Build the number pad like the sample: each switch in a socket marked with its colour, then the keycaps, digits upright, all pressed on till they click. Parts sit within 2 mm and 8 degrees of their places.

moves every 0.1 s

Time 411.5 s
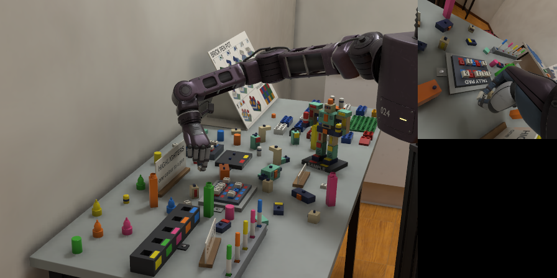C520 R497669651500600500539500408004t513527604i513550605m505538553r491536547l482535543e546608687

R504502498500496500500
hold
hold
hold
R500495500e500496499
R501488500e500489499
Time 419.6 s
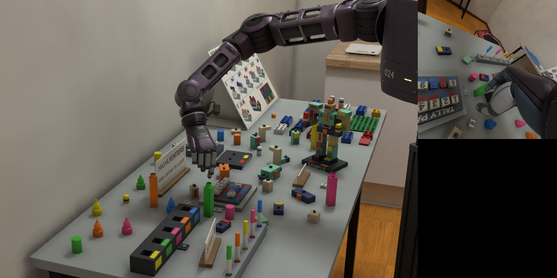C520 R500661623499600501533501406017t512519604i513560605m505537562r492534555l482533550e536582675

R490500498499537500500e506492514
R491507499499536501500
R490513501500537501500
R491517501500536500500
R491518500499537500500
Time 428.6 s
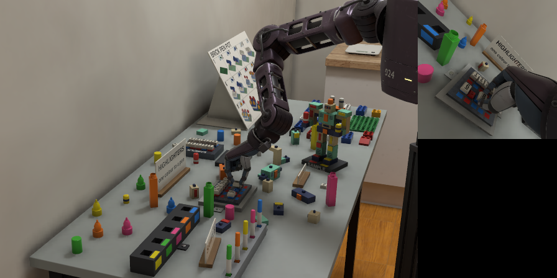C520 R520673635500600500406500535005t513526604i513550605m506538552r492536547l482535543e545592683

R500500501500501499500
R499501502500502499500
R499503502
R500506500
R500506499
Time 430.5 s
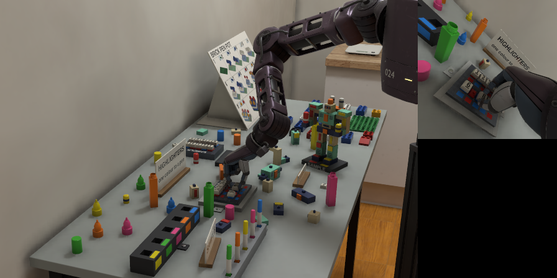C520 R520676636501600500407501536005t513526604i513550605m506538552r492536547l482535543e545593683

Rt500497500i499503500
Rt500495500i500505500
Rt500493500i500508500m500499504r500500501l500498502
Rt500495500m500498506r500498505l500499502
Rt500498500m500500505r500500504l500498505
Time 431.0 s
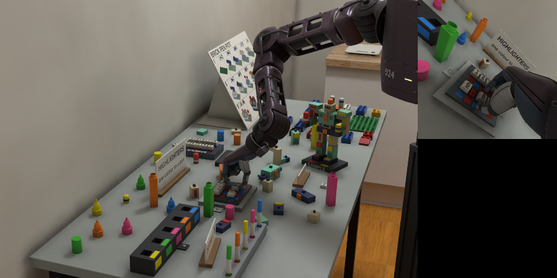C520 R519676636501600500407501537016t513519605i513558605m506537556r492535549l482534544e545593683

Rm500500505r500499502l500499502
Rm500500505r500500502l501498503
R501498499r500500503l501499502
R501492500
R502487500500500499500r500500502
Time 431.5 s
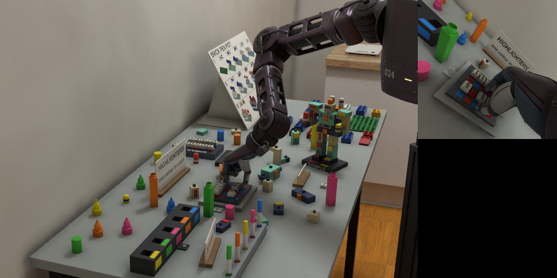C520 R520675636501600500407501536017t513518605i513559605m506537562r492535554l482532549e546593683

R508490497497500493500l500500501
R514495493495499488500
R511499494496499490500r500499501l500501501
hold
R501502499
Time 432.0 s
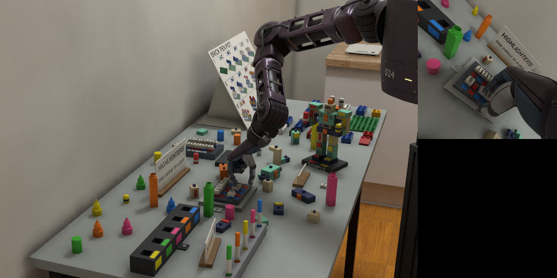C520 R524672634513599495407514535017t513518605i513559605m506537562r492534555l482532550e546590685

R500504500
R501507500
R501509499
R502513499
R503516500i499502501
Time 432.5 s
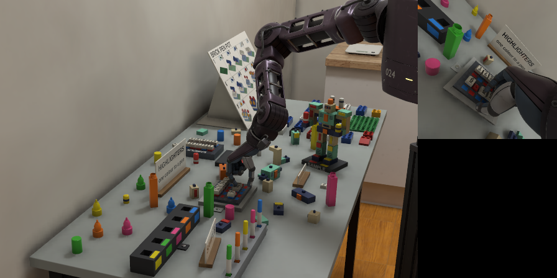C520 R523674634512599495407513535015t513518605i513556604m506537562r492533556l482533550e546591685

Ri499505502
R505514499i499507503
Ri499508503
Ri499509504
R505512499i499511504
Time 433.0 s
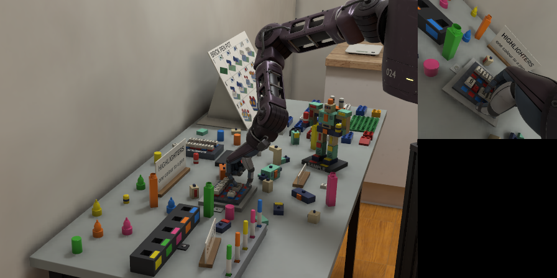C520 R523674634510599495407511535014t513519605i513554603m506537562r492533556l482533550e546591685

R503503500i499512504
R499494501501500497500i499513503e498492502
R492489504502504502500
R488486506503507507500i500505500
R488484507504509510500i500495499e488486490
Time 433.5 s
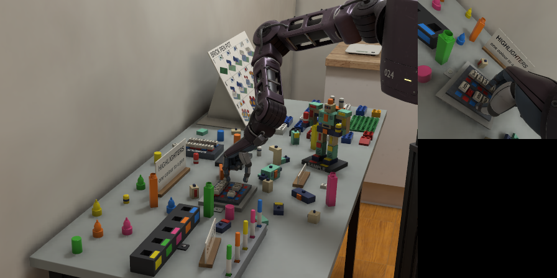C520 R520670636507600497409508540021t513519605i512567607m506537562r492533556l482533550e546589685

R482479516504512508500i501493499e488475496
R474472528502515503500i500494499e500472510
R474470536501515500500
R476469539501513500500
R477470541501512500500
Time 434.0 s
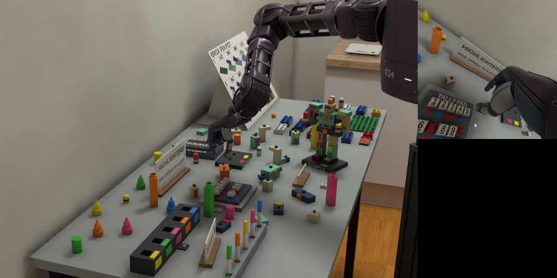C520 R508657651501600500421500561017t513518605i512560606m506537562r492533556l482533550e547577690

R478471542500511500500
R479473543500510500500
R480474544500510501500
R480476545501509501500
R480476545501509500500
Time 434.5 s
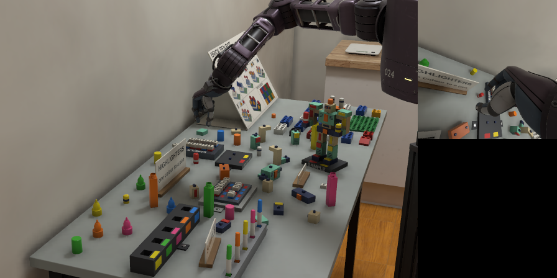C520 R498644672500600500432501574017t513518605i512560606m506537562r492533556l482533550e557571700

R481478546501508500500
R482479547500508500500
R482481549500508501500
R482483548501507501500
R482484549501507500500
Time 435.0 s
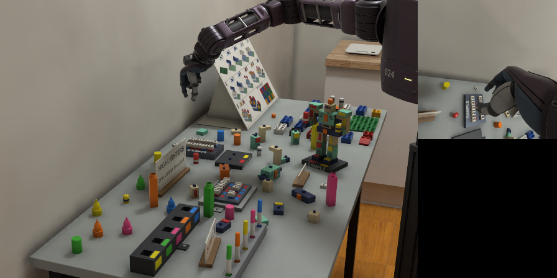C520 R488633697501600500444501583017t513518605i512560606m506537562r492533556l482533550e561568703

R483485549501507500500
R482487550501507501500
R483489550501507501500
R486492542501505501500
R490494531501504500500e483500487
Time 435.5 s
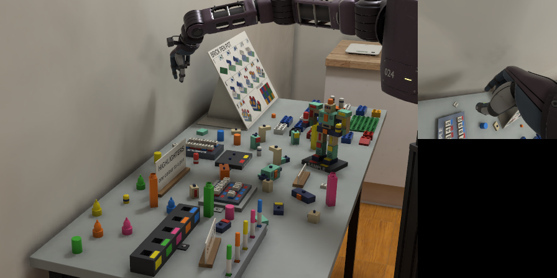C520 R478626724501600500455501589017t513518605i512560606m506537562r492533556l482533550e556569699

R494497517e487497490
Re493498494
hold
hold
hold
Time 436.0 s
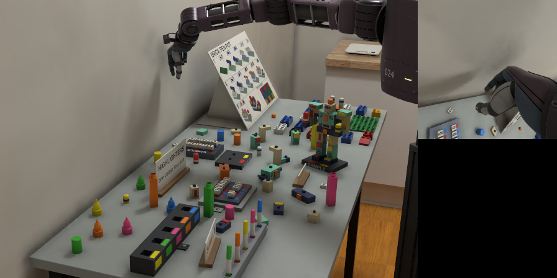C520 R476625731501600500457500590017t513518605i512560606m506537562r492533556l482533550e552568697

hold
hold
R501499498
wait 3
R501501499
R501506499e500508500
R501512498e500515500
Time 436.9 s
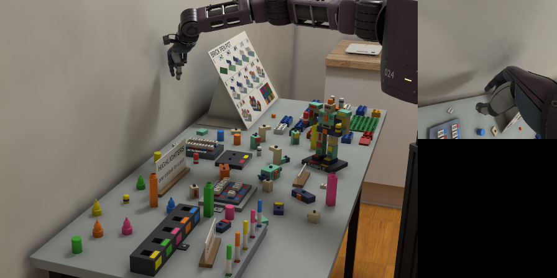C520 R476627730501600500457500590017t513518605i512560606m506537562r492533556l482533550e552569697

R501517499e500520500
R501522499e500524500
R501527499e499527499
R501531499e498528498
R501527499e499526499
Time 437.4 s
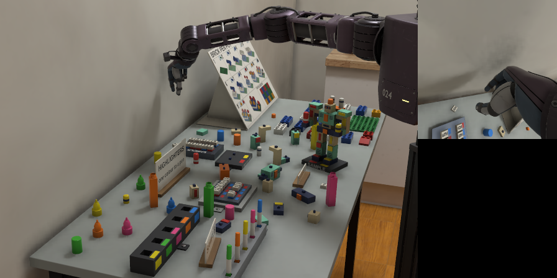C520 R476638730501600500457500590017t513518605i512560606m506537562r492533556l482533550e552582696

R501524499e499524499
R501521499e499523499
R501521498e499523499
R501520498e499522499
R501519499e499520499
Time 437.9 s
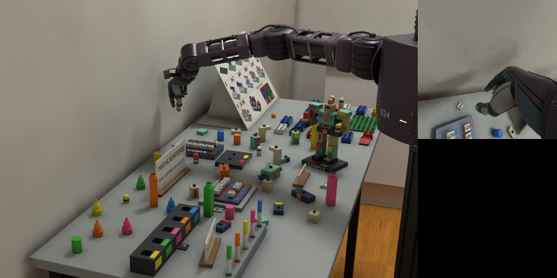C520 R476652730501600500457500590017t513518605i512560606m506537562r492533556l482533550e552594696

R501517499e499519499
R501516499e499518500
R501520499e499521499
R501522499e499523499
R501521499e499522499
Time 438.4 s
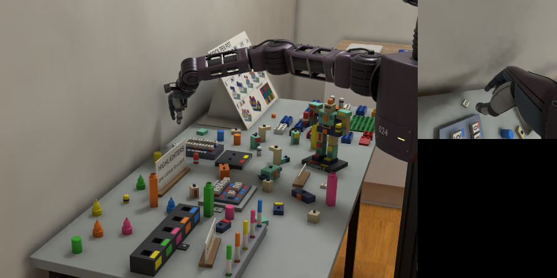C520 R476663730501600500457500590017t513518605i512560606m506537562r492533556l482533550e552605696

R501518499e500520500
R501515499e500520500
R501511499e500518500
R501506499e500511500
hold
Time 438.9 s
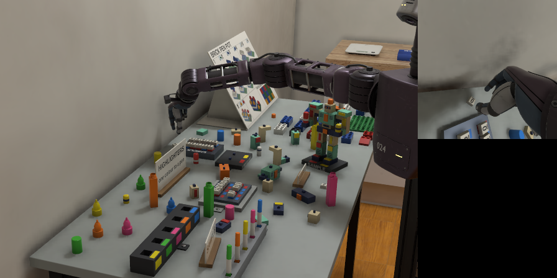C520 R476670730501600500457500590017t513518605i512560606m506537562r492533556l482533550e553614697

hold
hold
hold
R501506499
R501511500500500501500
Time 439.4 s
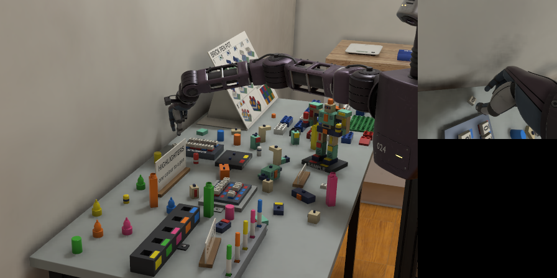C520 R476672730501600500457500590017t513518605i512560606m506537562r492533556l482533550e552614697

R502512500
R502510499
R501506499
hold
R501500499
hold
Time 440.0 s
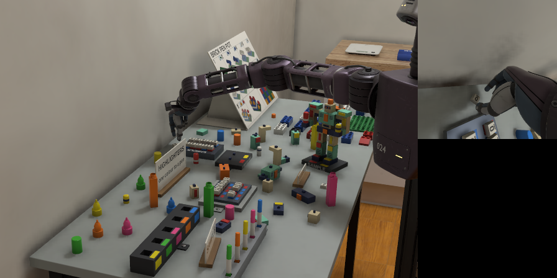C520 R476676731500600500457500590017t513518605i512560606m506537562r492533556l482533550e552615696

R501501499
R500511499499500500500
R499520500
R499518500
R500510499
